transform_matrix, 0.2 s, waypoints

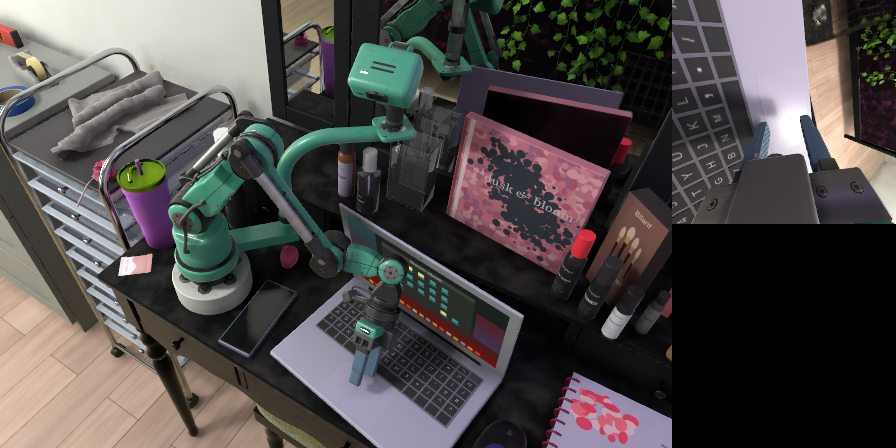R 273 215 39, 42 -36 -83, 48 -69 55, 35. Camera 677 67 807, -68 18 -71, 25 97 0
matrix: 0.767 0.482 0.422 0.273 0.631 -0.686 -0.363 0.215 0.115 0.545 -0.831 0.039; gripper: 0.035

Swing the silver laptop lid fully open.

matrix: 0.768 0.454 0.451 0.276 0.630 -0.658 -0.412 0.212 0.110 0.601 -0.792 0.030; gripper: 0.036
